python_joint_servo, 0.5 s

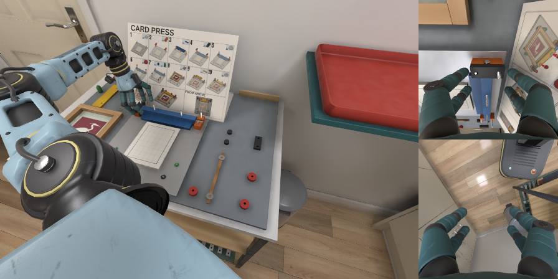R joints 139 90 -129 133 97 -98 -54, 336 -324 153, 0 0 -100, -13 99 0, 70, tips 19 -43 131, 19 43 131, -19 43 131, -19 -43 131. L joints 106 104 -109 71 -78 87 -3, 302 647 67, 12 -22 -97, 86 50 0, 64, tips 18 40 131, 19 -40 131, -19 -39 131, -19 39 131. Torso joints 636. Base. Head 47 50. Camera 104 57 532, 44 47 -77, 73 -68 0
right.servo_j([2.431, 1.577, -2.246, 2.320, 1.699, -1.708, -0.945])
right.gripper.move(0.070)
right.move_thumb(0.019, -0.043, 0.131)
right.move_index(0.019, 0.043, 0.131)
right.move_middle(-0.019, 0.043, 0.131)
right.move_ring(-0.019, -0.043, 0.131)
left.servo_j([1.850, 1.818, -1.895, 1.242, -1.368, 1.513, -0.050])
left.gripper.move(0.064)
left.move_thumb(0.018, 0.040, 0.131)
left.move_index(0.019, -0.040, 0.131)
left.move_middle(-0.019, -0.039, 0.131)
left.move_ring(-0.019, 0.039, 0.131)
torso.move(0.636)
base.move(0.000, 0.000, 0.000)
head.move(0.818, 0.872)

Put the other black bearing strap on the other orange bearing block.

right.servo_j([2.432, 1.577, -2.245, 2.320, 1.700, -1.709, -0.945])
left.servo_j([1.886, 1.836, -1.816, 1.484, -1.444, 1.590, -0.008])
left.gripper.move(0.063)
left.move_thumb(0.018, 0.041, 0.131)
